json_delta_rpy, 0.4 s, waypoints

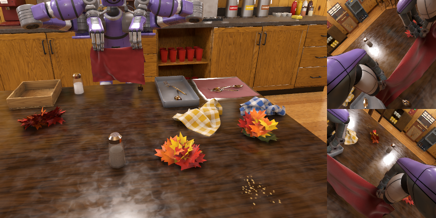R 434 -65 991, 0 0 -100, 99 15 0, 0, tips 16 45 122, 19 57 126, 4 53 124, -12 50 122. L 426 98 990, 0 0 -100, -94 33 0, 0, tips 15 -45 121, 21 -57 125, 5 -55 124, -13 -54 122. Base. Camera 1669 21 1258, -89 15 -44, 17 99 0

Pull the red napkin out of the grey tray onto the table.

{"right": {"position": {"x": 112.9, "y": 2.4, "z": -113.5}, "rotation": {"roll": 0.0, "pitch": -0.1, "yaw": 0.0}, "thumb": {"thumb_x": 1.7, "thumb_y": 17.9, "thumb_z": -8.4}, "index": {"index_x": 0.4, "index_y": -16.2, "index_z": -6.9}, "middle": {"middle_x": 0.6, "middle_y": -5.8, "middle_z": -2.9}, "ring": {"ring_x": 0.0, "ring_y": 0.6, "ring_z": 0.0}}, "left": {"position": {"x": 112.8, "y": 2.4, "z": -113.3}, "rotation": {"roll": 0.0, "pitch": -0.1, "yaw": 0.0}, "thumb": {"thumb_x": 2.9, "thumb_y": -15.6, "thumb_z": -7.6}, "index": {"index_x": -0.1, "index_y": 11.9, "index_z": -4.4}, "middle": {"middle_x": -0.6, "middle_y": 3.7, "middle_z": -1.5}, "ring": {"ring_x": 0.0, "ring_y": 0.1, "ring_z": 0.0}}}
